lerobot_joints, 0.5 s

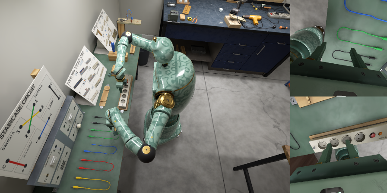R joints 120 9 -105 106 -102 88 67, 416 18 115, 0 0 -100, 0 -100 0, 41. L joints 119 79 -110 129 122 -103 -8, 394 344 90, 0 0 -100, 100 1 0, 72. Torso joints 231. Base. Camera 219 722 1085, 0 -56 -83, -99 -8 6
{"right_j1.pos": 120.4, "right_j2.pos": 9.0, "right_j3.pos": -105.0, "right_j4.pos": 105.8, "right_j5.pos": -101.8, "right_j6.pos": 88.0, "right_j7.pos": 66.8, "right_grip.pos": 38, "left_j1.pos": 119.2, "left_j2.pos": 78.9, "left_j3.pos": -110.0, "left_j4.pos": 129.2, "left_j5.pos": 121.7, "left_j6.pos": -102.7, "left_j7.pos": -7.7, "left_grip.pos": 65, "t1.pos": 231.2, "forward.pos": 0.0, "left.pos": 0.0, "turn_left.pos": 0.0}

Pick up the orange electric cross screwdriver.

{"right_j1.pos": 129.3, "right_j2.pos": 32.9, "right_j3.pos": -108.3, "right_j4.pos": 115.7, "right_j5.pos": -99.0, "right_j6.pos": 93.8, "right_j7.pos": 49.1, "right_grip.pos": 50, "left_j1.pos": 119.2, "left_j2.pos": 78.8, "left_j3.pos": -110.0, "left_j4.pos": 129.2, "left_j5.pos": 121.7, "left_j6.pos": -102.7, "left_j7.pos": -7.5, "left_grip.pos": 65, "t1.pos": 231.1, "forward.pos": 0.1, "left.pos": -0.1, "turn_left.pos": 0.0}
